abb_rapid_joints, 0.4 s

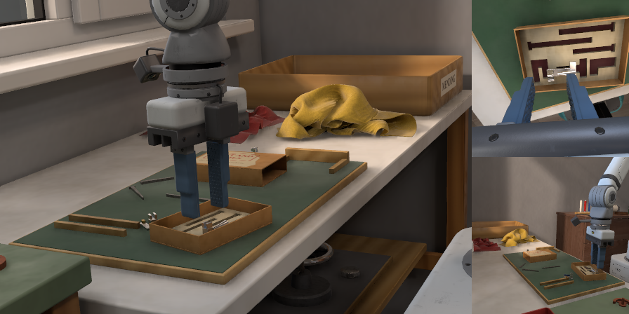R joints -11 9 133 0 38 26, 411 71 62, 0 0 -100, -26 -97 0, 35. Torso joints 392. Camera -14 791 321, 46 -86 -25, -89 -46 -6
MoveAbsJ [-11.3,8.9,132.8,0.2,38.3,26.2], vmax, fine, tool0;
g_MoveTo 35.1;
Set_torso [392.4];

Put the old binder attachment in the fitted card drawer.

MoveAbsJ [-11.3,9.3,132.9,0.2,37.7,25.7], vmax, fine, tool0;
g_MoveTo 15.1;
